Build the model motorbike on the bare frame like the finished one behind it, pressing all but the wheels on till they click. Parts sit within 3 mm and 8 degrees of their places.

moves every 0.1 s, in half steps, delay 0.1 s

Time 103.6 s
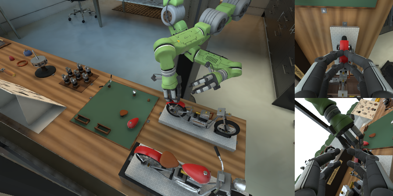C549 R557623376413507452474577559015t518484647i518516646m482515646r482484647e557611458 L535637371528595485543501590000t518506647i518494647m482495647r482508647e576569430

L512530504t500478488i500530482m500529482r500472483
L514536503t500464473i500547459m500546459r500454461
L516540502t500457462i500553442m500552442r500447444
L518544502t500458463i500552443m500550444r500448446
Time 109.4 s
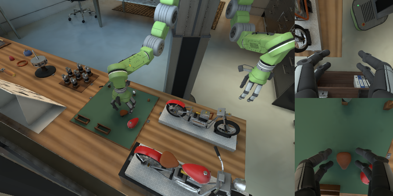C549 R471668379501600502595500469057t518463647i518537647m482537647r482463647e511607443 L625633379500600500543500590069t518543647i518457647m482457646r482543647e631591454

R503514503
R501506502
hold
hold
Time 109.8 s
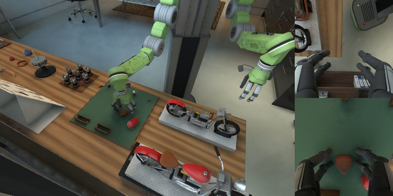C549 R471671379501600502595499469057t518463647i518537647m482537647r482463647e511608443 L625633379500600500543500590069t518543647i518457647m482457646r482543647e631591454

hold
Rt500506500i500494500m500494500r500506500
Rt500511500i500489500m500489500r500511500
Rt500512500i500488500m500488500r500512500
Rt500504499i500494499m500494499r500506499
Rt500506498i500491497m500490497r500510497
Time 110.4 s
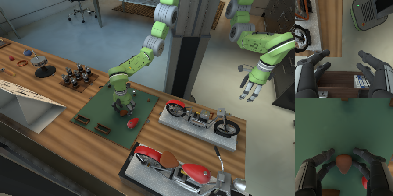C549 R471671379501600502595499469037t518474647i518527647m482529647r482471647e511608443 L625633379500600500543500590069t518543647i518457647m482457646r482543647e631591454

Rt500507497i500488496m500486496r500514496
Ri500490497
hold
Rt500501500
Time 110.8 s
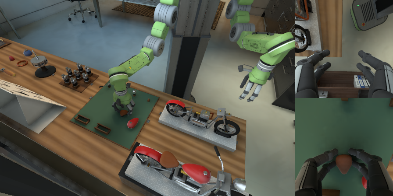C549 R471671379501600502595499469019t518481644i518516643m482528646r482472646e511608443 L625633379500600500543500590069t518543647i518457647m482457646r482543647e631591454

hold
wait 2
R506480500500490504500
R514460499501480508500
R539440489504462511500
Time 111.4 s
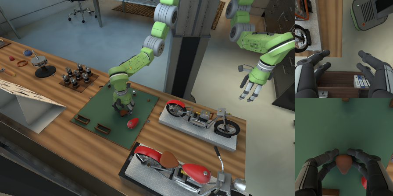C549 R471668379499600502596502474018t518481644i518515643m482528646r482472646e513608444 L624633379500600500543500590069t518543647i518457647m482457646r482543647e631591454

R567428480508444516500
R587424475511438517500
R599422472515440516500
R603426473516442513500
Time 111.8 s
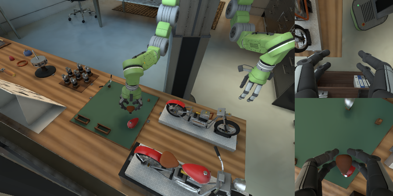C549 R486653375486599505598513514018t518481644i518515643m482528646r482472646e522606442 L625633379500600500543500590069t518543647i518457647m482457646r482543647e631591453

R606434476518444512500
R612440478519448510500
R615446481520450507500
R618454484522452506500
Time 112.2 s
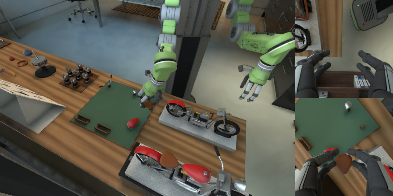C549 R509639369474596509583517553018t518481644i518515643m482528646r482472646e532598437 L625633379500600500543500590069t518543647i518457647m482457646r482543647e631591453

R621458485521452505500
R620464488523454504500
R619470490524456501500
R605478493521464498500
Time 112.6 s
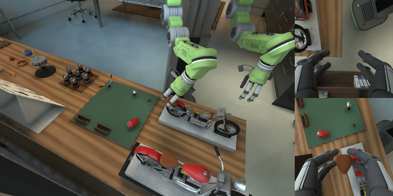C549 R535631366465593515558509581018t518481644i518515643m482528646r482472646e544584431 L625633379500600500543500590069t518543647i518457647m482457646r482543647e631591454

R584488495516474498500
R547510499508486499500
R513528501
R497524503
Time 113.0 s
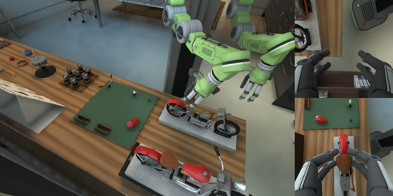C549 R550630365462591518543500590018t518481644i518515643m482527646r482472646e550582427 L625633379500600500543500590069t518543647i518457647m482457646r482543647e631591454

R495508504499500498500
R499500503
hold
hold
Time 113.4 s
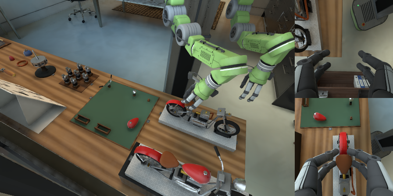C549 R550633365463591518543500590018t518481644i518515643m482527646r482472646e550583427 L625633379500600500543500590069t518543647i518457647m482457646r482543647e631591454

R499500503
R498502501501500502500
R496506501
R499508503e500502500
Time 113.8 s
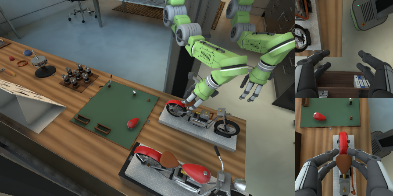C549 R550633365462591518543500590018t518481644i518515643m482527646r482472646e550583427 L625633379500600500543500590069t518543647i518457647m482457646r482543647e631591454

R499508503e500500500
R501506502e500500500
R499504503
hold
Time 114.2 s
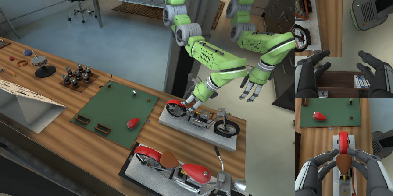C549 R549635365462591518543500590018t518481644i518515643m482527646r482472646e550583427 L625633379500600500543500590069t518543647i518457647m482457646r482543647e631591454

R501500502
hold
hold
R503490503501500508500
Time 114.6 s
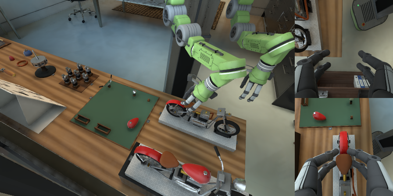C549 R549635364462591518543500590018t518481644i518515643m482527646r482472646e550583427 L625633379500600500543500590069t518543647i518457647m482457646r482543647e631591454

R504482500505500519500
R504484500507500517500
hold
hold
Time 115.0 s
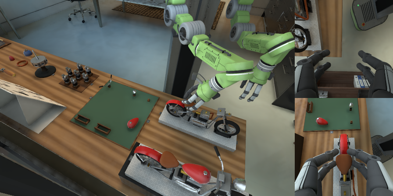C549 R550633364454586521543501590018t518481644i518515643m482527646r482472646e553579424 L625633379500600500543500590069t518543647i518457647m482457646r482543647e631591454

hold
hold
hold
hold
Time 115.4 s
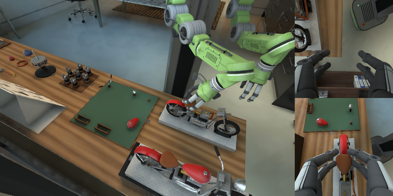C549 R550633364454586521543501590018t518481644i518515643m482527646r482472646e553579424 L625633379500600500543500590069t518543647i518457647m482457646r482543647e631591454

R496498501
hold
hold
R501502504500502500500
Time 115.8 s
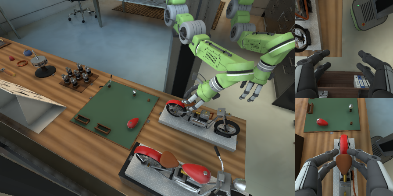C549 R550633364454586521543501590018t518481644i518515643m482527646r482472646e553579424 L625633379500600500543500590069t518543647i518457647m482457646r482543647e631591454

R501504504501502502500
R501506502
R501508502
R499508503
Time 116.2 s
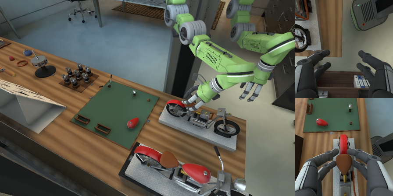C549 R550634364453586522544501590018t518481644i518515643m482527646r482472646e554580424 L625633379500600500543500590069t518543647i518457647m482457646r482543647e631591454

R499508503
Re500480500
Re500476500
Rt500495502i500509503m500506502r500495502
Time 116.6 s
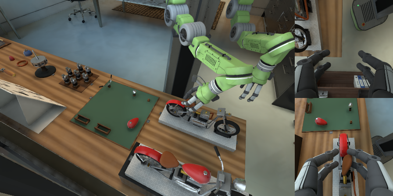C549 R550636364453586522544501590018t518481644i518515643m482517644r482483644e554580424 L625633379500600500543500590069t518543647i518457647m482457646r482543647e631591454

Rm500508503
Rt500495502i500508503m500509503r500491503
Rt500492501i500510501m500510501r500490501
Rt500487501i500513501m500513501r500487501
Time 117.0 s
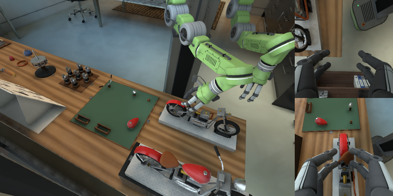C549 R550635364453586522544501590031t518476646i518524646m482524647r482476646e554580424 L625633379500600500543500590069t518543647i518457647m482457646r482543647e631591454

Rt500487500i500514500m500513500r500487500
hold
Ri500505500
hold
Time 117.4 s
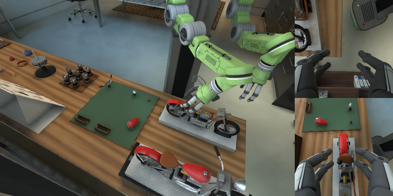C549 R550636364453586522544501590059t518462647i518538646m482537647r482463647e554580424 L625633379500600500543500590069t518543647i518457647m482457646r482543647e631591454

hold
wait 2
R501488502496500495500
R503480501493500488500
R503484501491500478500
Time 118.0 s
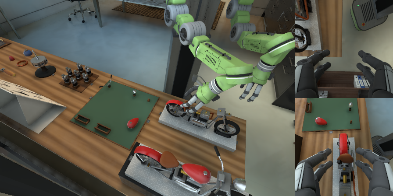C549 R550634364455587520544502590060t518462647i518538647m482538647r482462647e552580425 L625633379500600500543500590069t518543647i518457647m482457646r482543647e631591454

R504492500488498470500
R504494499487498471500
R504494499488500475500
R502496499494500485500
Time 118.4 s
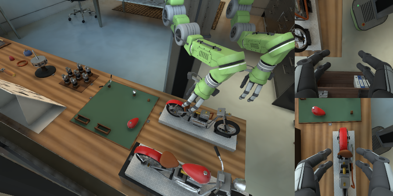C549 R552633363474596512543501590060t518462647i518538647m482538647r482462647e547585430 L625633379500600500543500590069t518543647i518457647m482457646r482543647e631591454

Re494470507
R501498502
hold
Rt500503500i500497500m500497500r500503500
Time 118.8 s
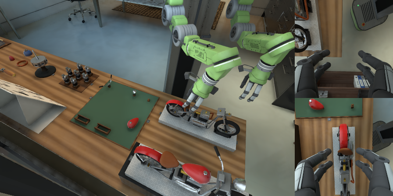C549 R552632363478597511543500590060t518462647i518538647m482538647r482462647e547585430 L625633379500600500543500590069t518543647i518457647m482457646r482543647e631591454

Rt500505500i500495500m500495500r500505500
Ri500495500m500495500
Rt500505500i500495500m500495500r500505500
Rt500505500i500495500m500495500r500505500
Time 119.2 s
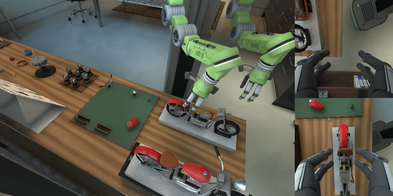C549 R552632363478597511543500590052t518466647i518534647m482534647r482466647e547585430 L625633379500600500543500590069t518543647i518457647m482457646r482543647e631591454

Rt500505500i500495500m500495500r500505500
Rt500505500i500495500m500495500r500505500
Rt500505500i500495500m500495500r500505500
Rt500505500i500495500m500495500r500505500
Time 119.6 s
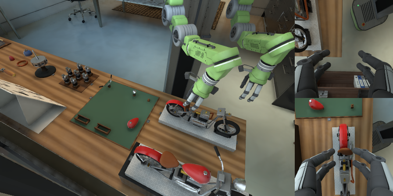C549 R552632363478597511543500590040t518472647i518529647m482529647r482471647e547585430 L625633379500600500543500590069t518543647i518457647m482457646r482543647e631591454

Rt500505500i500495500m500495500r500505500
Rt500505500i500495500m500495500r500505500
Rt500505500i500495500m500495500r500505500
Rt500505500i500495500m500495500r500505500
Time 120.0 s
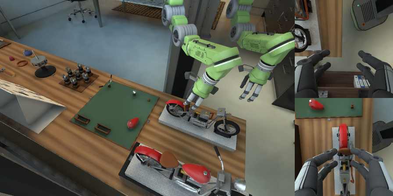C549 R552632363478597511543500590028t518479647i518523647m482523647r482477647e547585430 L625633379500600500543500590069t518543647i518457647m482457646r482543647e631591454

Rt500505500i500495500m500495500r500505500
Rt500505500i500495500m500495500r500505500
Rt500505500i500495500m500495500r500505500
Rt500505500i500495500m500495500r500505500
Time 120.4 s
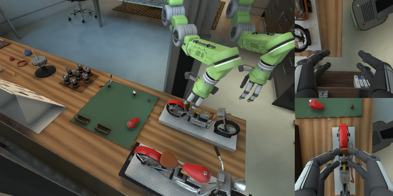C549 R552632363478597511543500590016t518485647i518517647m482517647r482483647e547585430 L625633379500600500543500590069t518543647i518457647m482457646r482543647e631591454

Rt500505500i500495500m500495500r500505500
Rt500505500i500495500m500495500r500505500
Rt500505500i500495500m500494500r500505500
Rt500505500i500495500m500494500r500505500
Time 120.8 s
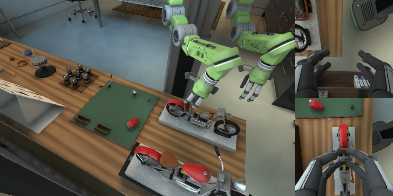C549 R552632363478597511543500590004t518491647i518512647m482512647r482488647e547585430 L625633379500600500543500590069t518543647i518457647m482457646r482543647e631591454

Rt500504500i500494500m500494500r500505500
Ri500494500m500495500r500505500
R501504502t500506497i500491496m500491496r500509496
R501510502t500512494i500483491m500483491r500517491
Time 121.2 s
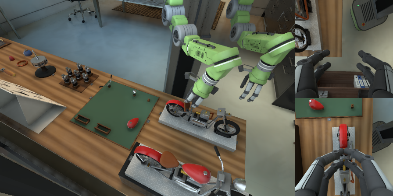C549 R552632363478597511543500590000t518494647i518507648m482506647r482493647e547586430 L625633379500600500543500590069t518543647i518457647m482457646r482543647e631591454

R499512503t500506498i500493497m500494497r500506497
R496514506t500504499i500494498r500505498e498506505
R494514507i500495498r500504498e496506506
R497512508t500504498m500495498e498508505
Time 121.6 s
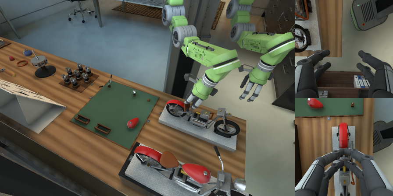C549 R552636364478597511543500590000t518495647i518507647m482506647r482494646e547587431 L625633379500600500543500590069t518543647i518457647m482457646r482543647e631591454

R496512506e498508505
R496512506i500495497e497508503
R496514506t500503498m500496498e497508503
R497518508500500500500
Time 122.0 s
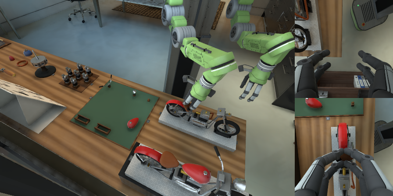C549 R552638364478597510543500590000t518495647i518507646m482506647r482493646e546588432 L625633379500600500543500590069t518543647i518457647m482457646r482543647e631591454

R495518508r500504499
Ri500496499
Rr500504499
Rt500503498
Rm500496498
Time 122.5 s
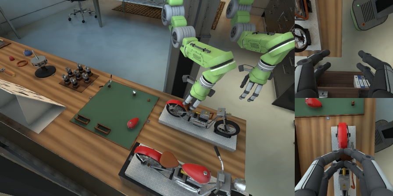C549 R552638364478597509543501590000t518494646i518507646m482506646r482493645e546589432 L625633379500600500543500590069t518543647i518457647m482457646r482543647e631591453

hold
R496516506t500502499i500497499
R498510505502500499500r500503499
R500500504500500500500
R499490503
R499480503
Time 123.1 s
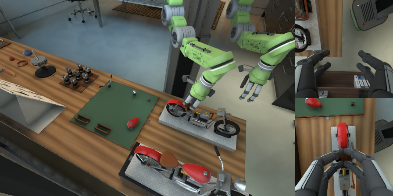C549 R551637364478597509543501590000t518494646i518507646m482506646r482493645e546588432 L625633379500600500543500590069t518543647i518457647m482457646r482543647e631591453

R501472504
R501472504
R500482504
hold
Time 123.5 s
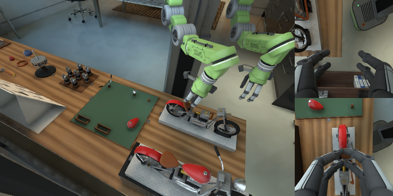C549 R552632364478597509543501590000t518494646i518507646m482506646r482493645e546585432 L625633379500600500543500590069t518543647i518457647m482457646r482543647e631591454

hold
hold
hold
R501490502i500497499m500497499r500503499e499486498 Le499502498
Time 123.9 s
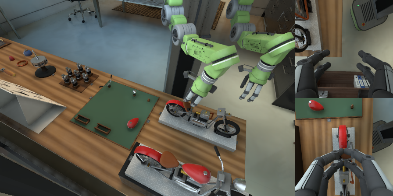C549 R551632364478597509543501590000t518494646i518507646m482506646r482493645e546585432 L625633379500600500543500590069t518543647i518457647m482457646r482543647e631591454

R501480502t500494500i500505500m500505500r500495500e499478498 Le499504498
R499476503t500478502i500520502m500521502r500480502
R499478503t500469501i500530501m500530501r500471501
R498478501m500527500r500474500
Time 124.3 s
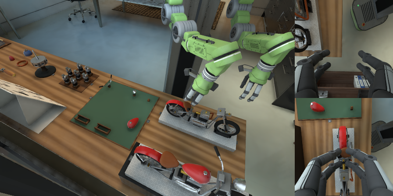C549 R552628364478597509543501590031t518475648i518523648m482522648r482478647e546581432 L625633379500600500543500590069t518543647i518457647m482457646r482543647e631592453

R499478503m500516499r500485499
R499486503m500506499
Ri500501499
Rt500501500
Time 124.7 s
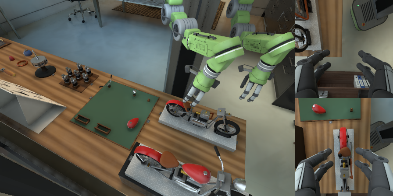C549 R552625364478597509543501590057t518463647i518537646m482537647r482463646e546579432 L625633379500600500543500590069t518543647i518457647m482457646r482543647e631592453

hold
Rr500501500
Ri500499500m500499500
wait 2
R498502501501492485500t500497500i500503500m500503500r500497500
R496506500500482468500
R492512497498472451500
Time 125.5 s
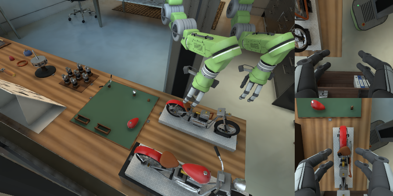C549 R552626364489599509537496593060t518462647i518538646m482538647r482462646e544581433 L625633379500600500543500590069t518543647i518457647m482457646r482543647e631592453

R490516497496466439500
R491514499494466436500
R494514500492470441500
R501518502494482462500
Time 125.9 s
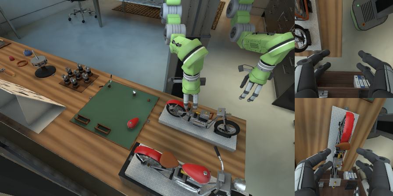C549 R551630363531595507509489599062t518461647i518539646m482539647r482461646e533588434 L625633379500600500543500590069t518543647i518457647m482457646r482543647e631592453

R508522503497492482500
hold
R503504503499500498500
hold
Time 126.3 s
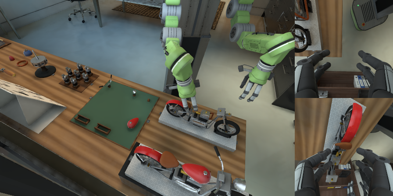C549 R553633363539592508505490599062t518461647i518539646m482539647r482461646e532590434 L625633379500600500543500590069t518543647i518457647m482457646r482543647e631592453

hold
R505514502
R510528505500498500500
R513530506
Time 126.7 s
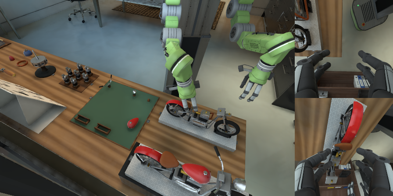C549 R554636363539592508504489599062t518461647i518539646m482539647r482461646e532592434 L625633379500600500543500590069t518543647i518457647m482457646r482543647e631592453

R512524504
R508514503
hold
hold
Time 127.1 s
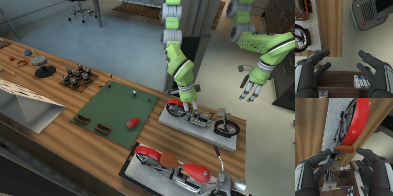C549 R555639364539592508504490599062t518461647i518539646m482539647r482461646e533594435 L625633379500600500543500590069t518543647i518457647m482457646r482543647e631592453

hold
Rt500503500i500497500m500497500r500503500
Rt500509500i500492500m500492500r500508500
Rt500512500i500488500m500488500r500512500
Rt500505499i500492499m500492499r500508499
Rt500501500i500500501m500499500r500501500
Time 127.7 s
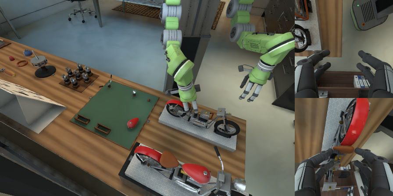C549 R555639364539592508504490599047t518469647i518532647m482531647r482469646e533594435 L625633379500600500543500590069t518543647i518457647m482457646r482543647e631592453

Ri500501500m500497500r500503500
Rt500509499i500491499m500491499r500508499
Rt500516496i500479495m500480495r500519495
Rt500521494i500471491m500475491r500525492
